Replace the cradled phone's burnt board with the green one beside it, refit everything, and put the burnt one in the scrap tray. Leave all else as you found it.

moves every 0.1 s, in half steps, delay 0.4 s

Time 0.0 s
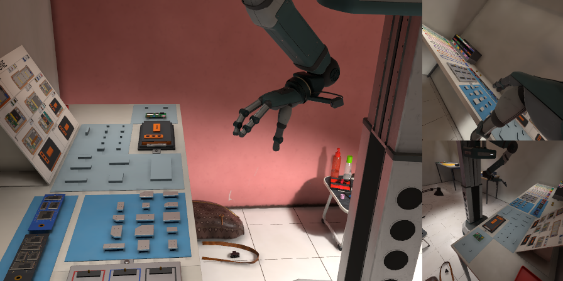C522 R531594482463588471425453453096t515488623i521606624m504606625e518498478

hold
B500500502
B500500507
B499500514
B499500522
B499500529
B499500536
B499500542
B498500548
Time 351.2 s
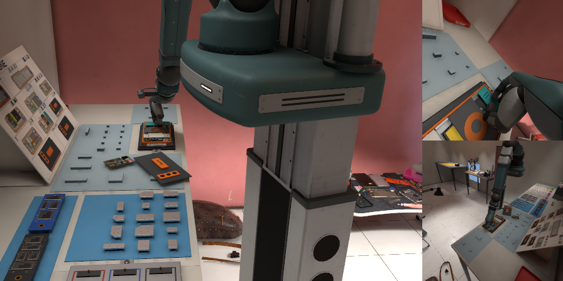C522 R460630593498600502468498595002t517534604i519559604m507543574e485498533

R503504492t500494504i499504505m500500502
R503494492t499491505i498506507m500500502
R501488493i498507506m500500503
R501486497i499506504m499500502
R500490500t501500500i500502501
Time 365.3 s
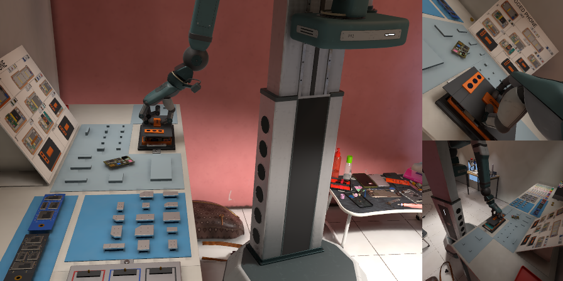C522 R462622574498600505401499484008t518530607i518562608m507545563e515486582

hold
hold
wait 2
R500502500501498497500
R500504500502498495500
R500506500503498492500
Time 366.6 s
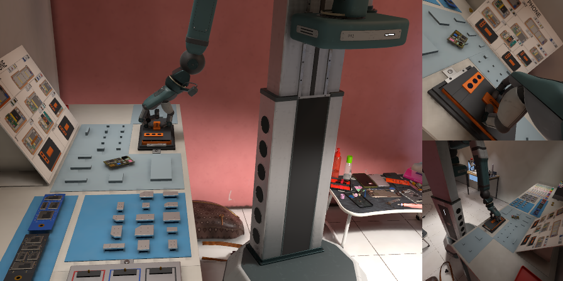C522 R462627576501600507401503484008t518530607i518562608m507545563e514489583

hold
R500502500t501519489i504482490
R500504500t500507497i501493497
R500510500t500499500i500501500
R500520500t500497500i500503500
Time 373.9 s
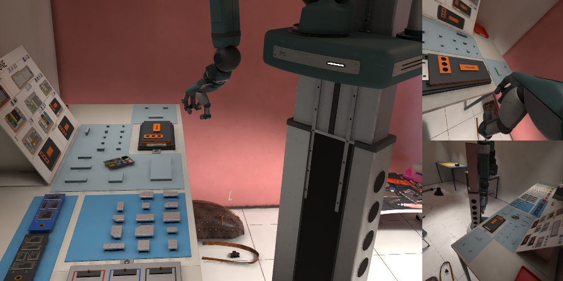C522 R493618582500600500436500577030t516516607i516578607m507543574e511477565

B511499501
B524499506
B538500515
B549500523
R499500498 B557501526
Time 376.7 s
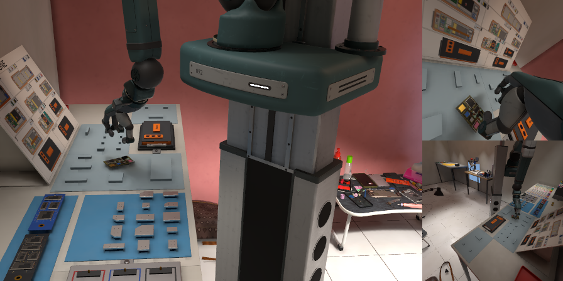C522 R442618529500600500429500570030t516516607i516578607m507543574e462477515

R506524490491520514500
R506526490493518513500
R505526493496512509500
R503524496497506504500
R502514499
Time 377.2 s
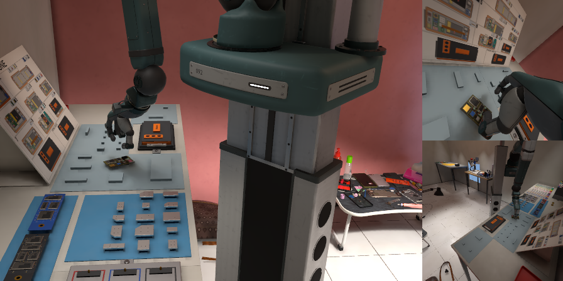C522 R443622527492600495438499578030t516516607i516578607m507543574e461483516

R500504500
hold
hold
hold
hold
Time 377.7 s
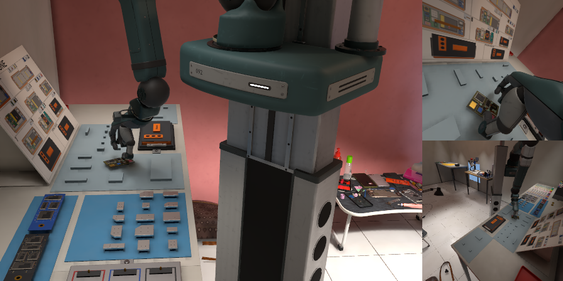C522 R443627526488599493443498582030t516516607i516578607m507543574e460488518

hold
R498508496
R494518494500498500500
R494524492
R494524494500498500500
R496520497
R497512499
R500506500
hold
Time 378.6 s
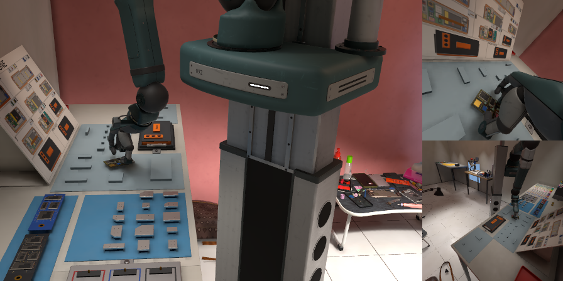C522 R442631525488599493441499581030t516516607i516578607m507543574e458493518

hold
hold
Rt500505499i500495500
hold
Rt500505500i500501500
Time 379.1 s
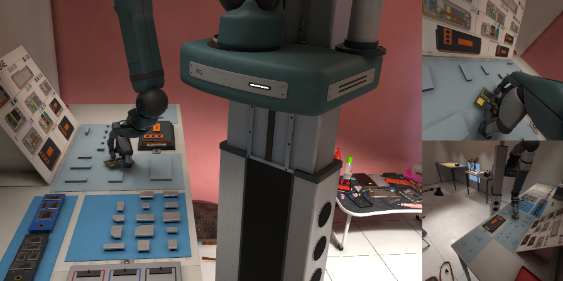C522 R442633525488599493441499581030t516516607i516578607m507543574e457495518

R501500497i500501499
Rt500499500i501497499
Rt500500499i501494499m500500498
Rt500501499m500500497
Rt500503500i501494499m500500497
Rt500503500i501494499m500500497
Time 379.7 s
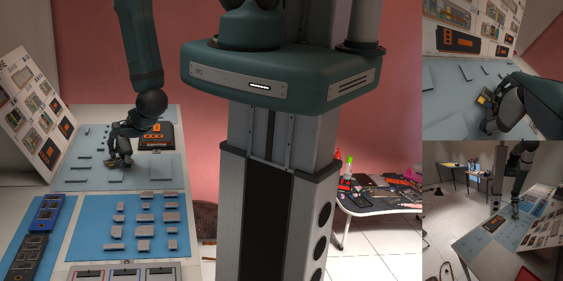C522 R442633525488599493441498581025t516521606i516578607m507543574e457495518

Ri501493498m500500497
Rt500504499i501492498m500500497
Rt500503499i501494498
Rt500501500i500498500m500500501
Rt500499500i500501500m500500502
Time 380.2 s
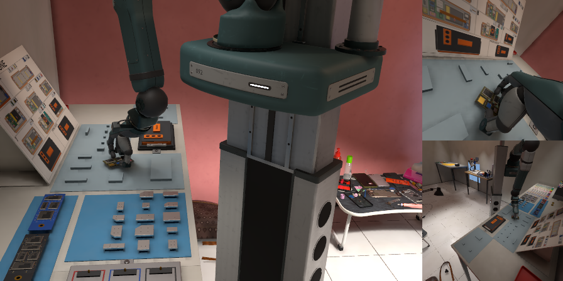C522 R442633525487599493441498581024t516521606i516577608m507544569e457495518

Rt500498501i500502501
Rt500498500
hold
R500500500
R501490502
R504480503500502500500
R506472506t500498501i500499499m500500501
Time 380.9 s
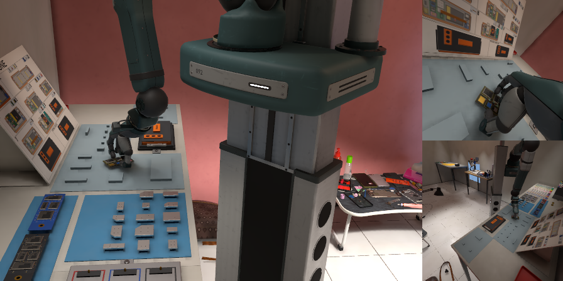C522 R442633525488599493441498581027t516520606i516579608m507544570e457495518

R506472508500504500500t500497501m500500503
R506482506m500500503
Rm500500503
Rt500499500
hold
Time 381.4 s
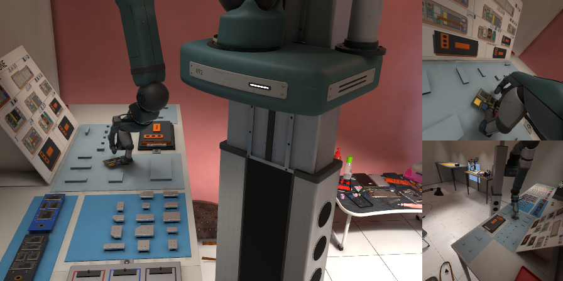C522 R443628526487599493443498582028t516518607i516578608m507543571e459489518

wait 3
R496506500500498500500
R492516497
R489524497502496499500
R492524497502496499500
R495520498
R497512499
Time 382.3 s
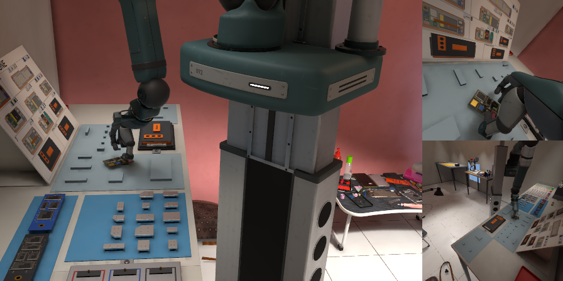C522 R443628526487599493442498582030t516516607i516578608m507543574e459490518

R500506500
hold
hold
hold
Rt500506499i500495500
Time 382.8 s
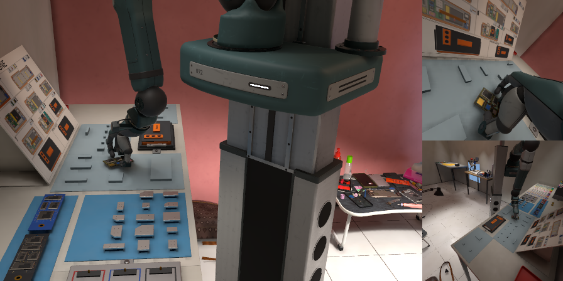C522 R441633526488599493441498581030t516516607i516578608m507543574e457495518

hold
Ri501495500
Rt500500499i500499499
Rt500502499i500497498m500500499
Ri500497499m500500497
Rt500503500
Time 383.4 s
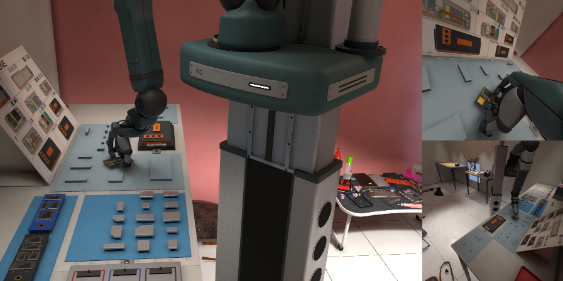C522 R441633526488599493441498581025t516520606i516575608m507543574e457494518

Rm500500497
Rm500500497
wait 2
R500492500
R500482500
R500468500
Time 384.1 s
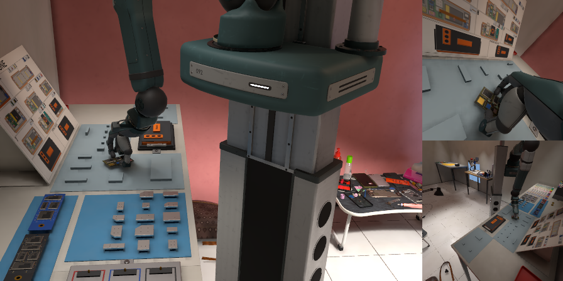C522 R441633526488599493441498581025t516520606i516574607m507544569e457494518

R500456500
R500450500
R500450500
R500456500
R500462500
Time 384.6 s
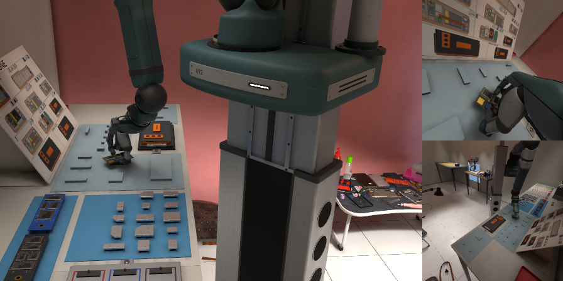C522 R441628526488599493441498581024t516520607i516574607m507543569e459488517

R499478498
hold
hold
R500500500
hold
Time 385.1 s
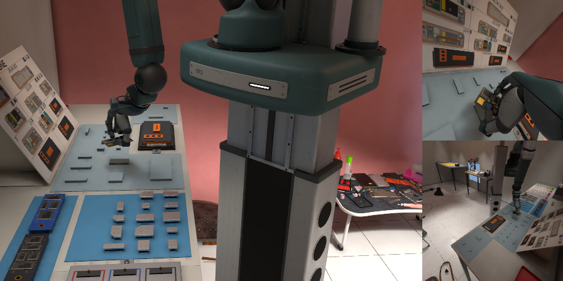C522 R441616526488599494441498581024t516520607i516574607m507543569e462477514

hold
R501500502 B500500501
B499500506
R500500500 B496500516
B493500528
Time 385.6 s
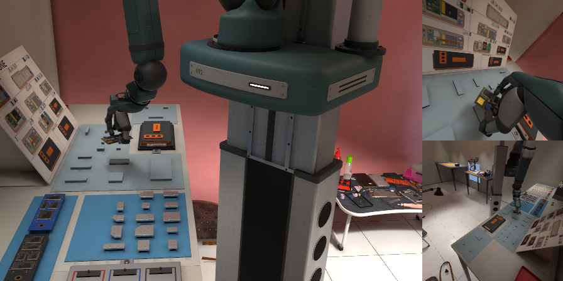C522 R441616526488599493441498581024t516520607i516574607m507543569e462477514

B490500541
R500500500 B488499552
R499500498 B485499562
B483499571
B481498579
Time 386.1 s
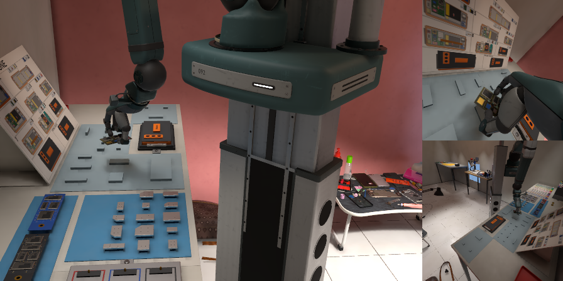C522 R440616523488599493437498578024t516520607i516574607m507543569e461477512

B479498585
R499500498 B478498588
R500500500500500500500 B478498591
B477497593
B477497591
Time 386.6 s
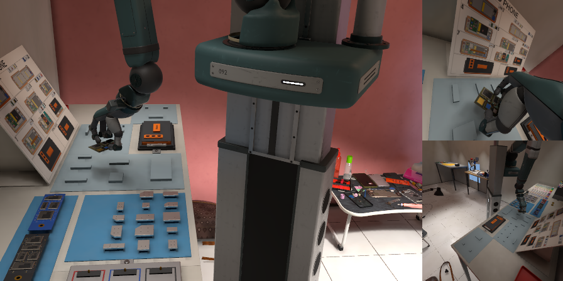C522 R436616509490599490422498562024t516520607i516574607m507543569e458477503

B478497587
B480497580
B481498574
B483498565
B485498556
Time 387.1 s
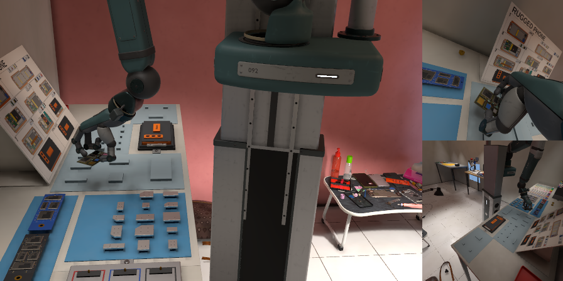C522 R435616490493599488407498536024t516520607i516574607m507543569e458477490

B488498546
B491498534
R500500500 B494499522
B496499510
B494499498
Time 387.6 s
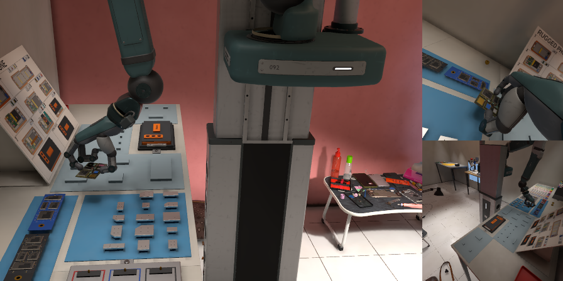C522 R438616475496599487401498513024t516520607i516574607m507543569e461477481

R500498500 B485499487
R499498503 B472499475
B459500465
R498500505 B449501456
B441502450
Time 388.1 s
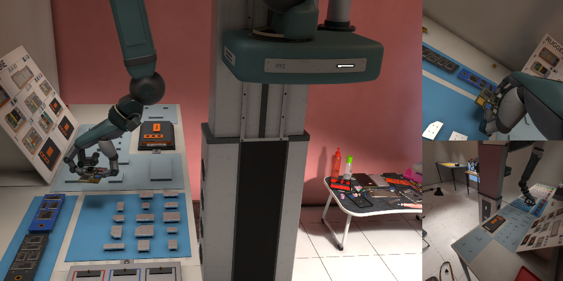C522 R439616473497599487400498508024t516520607i516574607m507543569e461477483

B437502448
B436502448
B439502450
B444502453
B452502460
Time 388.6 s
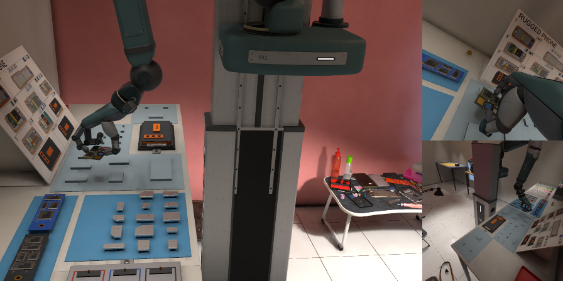C522 R433616512495599487402498522024t516520607i516574607m507543569e456477522

B463501469
B477501480
B490500491
R500500496
hold
